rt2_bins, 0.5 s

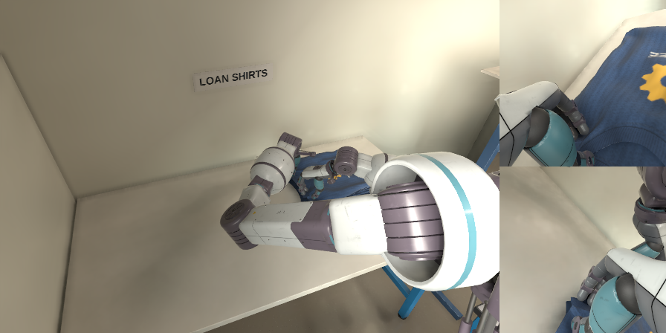R 623 166 60, 0 1 -100, 75 66 0, 27, tips 22 37 152, 30 83 154, 6 86 154. L 788 198 60, 0 -1 -100, -95 32 0, 28, tips 22 -35 152, 30 -83 154, 6 -85 154. Base. Camera -295 546 959, 78 -10 -62, -13 -99 -1

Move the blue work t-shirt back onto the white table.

0 129 129 129 128 128 128 162 128 122 128 129 132 128 128 130 128 126 128 128 128 128 128 167 128 133 129 128 124 128 128 125 129 128 128 128
